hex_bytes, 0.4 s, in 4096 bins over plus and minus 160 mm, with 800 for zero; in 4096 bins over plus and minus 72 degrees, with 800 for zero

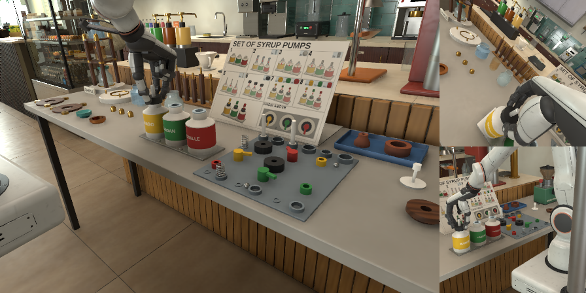R -212 208 857, 0 100 0, 38 0 93, 40, tips 20 36 176, 34 97 178, 9 98 178, -15 61 79, -31 59 72. Base. Camera 338, -2 41 91, 100 4 0

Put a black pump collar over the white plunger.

80A8018067F77FD8FCD00800800800800800800800800800800800800800800800800800800
